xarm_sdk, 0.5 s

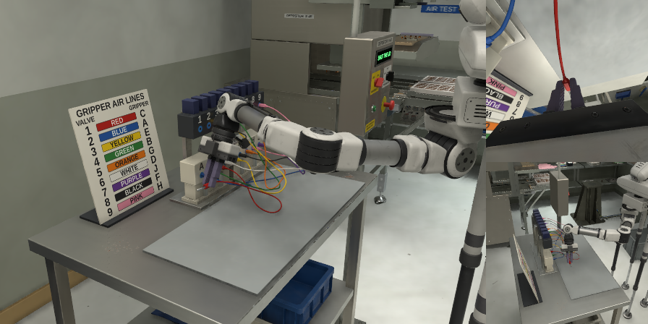R 847 92 135, 16 38 -91, -94 34 -2, 13. Base. Camera 346 1189 652, 32 -88 -35, -94 -34 0
arm.set_servo_cartesian([847.0, 91.5, 135.2, -178.5, 24.6, -109.5])
arm.set_gripper_position(98)
base.move(0.0, 0.0, 0.0)

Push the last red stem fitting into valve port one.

arm.set_servo_cartesian([823.8, 79.7, 275.9, -178.7, 25.0, -120.3])
arm.set_gripper_position(0)
